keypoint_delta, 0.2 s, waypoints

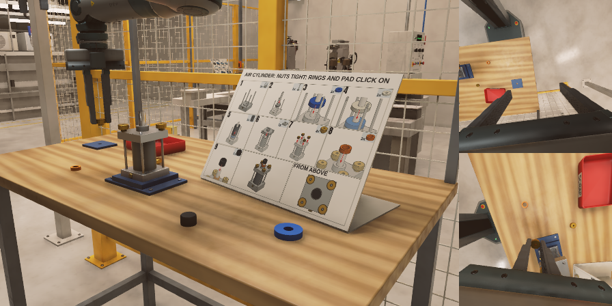R -320 148 956, 1 100 -1, 88 0 47, 23. L -639 -157 1349, 0 100 0, -79 0 62, 128. Base. Camera 1140, 0 24 97, 100 1 0

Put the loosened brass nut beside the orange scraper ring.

R436543501517499517479500485 L500500500500500500500500500 B500500500
